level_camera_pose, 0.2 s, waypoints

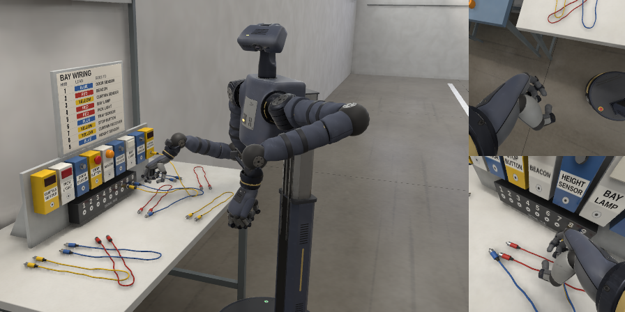R -339 719 1928, 2 90 -43, -99 8 13, 10, tips 17 29 107, 18 65 108, 6 43 74, -10 40 66, -21 39 60. L 54 594 1281, 39 84 37, 75 -52 40, 11, tips 17 -29 107, 18 -65 107, 7 -44 74, -10 -41 66, -21 -39 59. Base. Camera 803, 1 29 96, 100 -2 0
R415680732502590457401508513010t500500500i500500500m500500500r500500500l500500500 L514648570539584537575448540011t500500500i500500500m500500500r500500500l500500500 B500500500

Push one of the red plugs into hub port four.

R409685722496589455401502513010t501500500i500501500m500501500r500500501 L513648570539584537575447540011t499499499i500499499
